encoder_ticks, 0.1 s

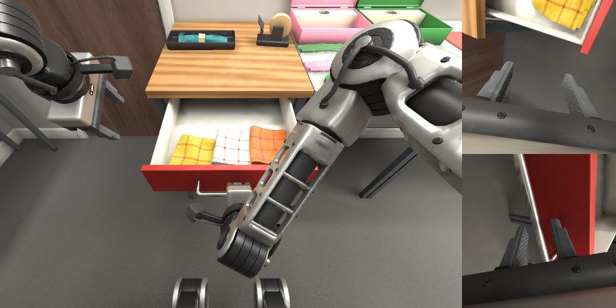R joints 89 -6 -137 121 -150 91 58, 345 -15 716, 74 1 -67, 67 1 74, 34. L joints 122 61 -122 128 -104 68 -21, 430 238 891, 43 0 -90, -90 -1 -43, 70. Torso joints 306. Base. Head 0 52. Camera 115 0 1172, 62 0 -79, 0 -100 0
3061,1977,490,3428,344,3088,2708,34,3439,2747,655,3504,862,2817,1809,70,306,0,0,2048,2048,2640

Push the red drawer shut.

3059,1979,487,3417,341,3079,2705,34,3439,2746,655,3504,862,2817,1809,70,306,0,0,2048,2048,2640
